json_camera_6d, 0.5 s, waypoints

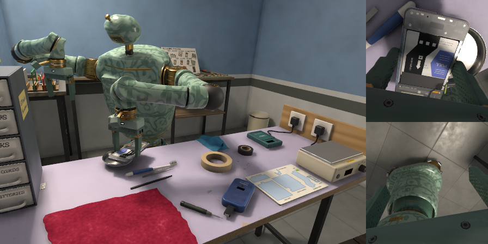R -524 -114 953, -6 94 34, -94 -17 30, 110. L -193 98 762, -6 94 33, -93 -17 32, 74. Base. Camera 419, 5 -94 -34
{"right": {"position": [-0.524, -0.114, 0.953], "rotation": [-0.339, 0.302, -0.891, -0.939, -0.165, 0.301], "gripper": 0.110}, "left": {"position": [-0.193, 0.098, 0.762], "rotation": [-0.355, 0.290, -0.889, -0.933, -0.167, 0.318], "gripper": 0.074}, "base": [0.000, 0.000, 0.000]}

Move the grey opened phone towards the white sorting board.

{"right": {"position": [-0.524, -0.115, 0.954], "rotation": [-0.339, 0.302, -0.891, -0.939, -0.166, 0.301], "gripper": 0.110}, "left": {"position": [-0.115, 0.082, 0.815], "rotation": [-0.796, 0.163, -0.583, -0.603, -0.300, 0.739], "gripper": 0.072}, "base": [0.000, 0.000, 0.000]}
